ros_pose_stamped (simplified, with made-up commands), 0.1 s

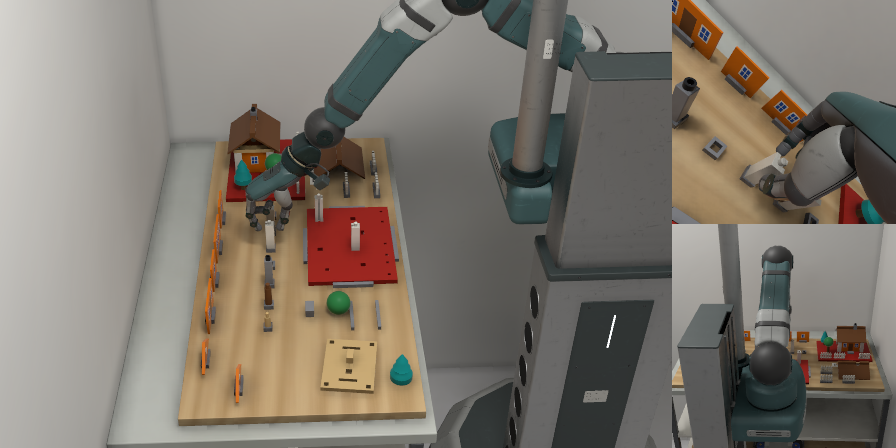R 59 632 80, 1 0 -100, 0 100 0, 15, tips 15 26 124, 15 68 126, 6 44 74. Base. Camera -1356 550 1118, 81 -3 -59, -4 -100 -1
pose: {position: {x: 0.0591, y: 0.6320, z: 0.0797}, orientation: {x: 0.001, y: 1.000, z: -0.002, w: 0.007}}
gripper: {position: 0.0152}
thumb: {thumb_x: 0.0151, thumb_y: 0.0258, thumb_z: 0.1244}
index: {index_x: 0.0149, index_y: 0.0679, index_z: 0.1257}
middle: {middle_x: 0.0059, middle_y: 0.0441, middle_z: 0.0739}
base: {forward: 0.0000, left: 0.0000, turn_left: 0.000}

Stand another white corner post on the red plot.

pose: {position: {x: 0.0593, y: 0.6318, z: 0.0799}, orientation: {x: 0.002, y: 1.000, z: -0.001, w: 0.007}}
gripper: {position: 0.0133}
thumb: {thumb_x: 0.0152, thumb_y: 0.0283, thumb_z: 0.1244}
index: {index_x: 0.0147, index_y: 0.0648, index_z: 0.1257}
middle: {middle_x: 0.0057, middle_y: 0.0442, middle_z: 0.0741}
base: {forward: 0.0001, left: 0.0000, turn_left: 0.000}
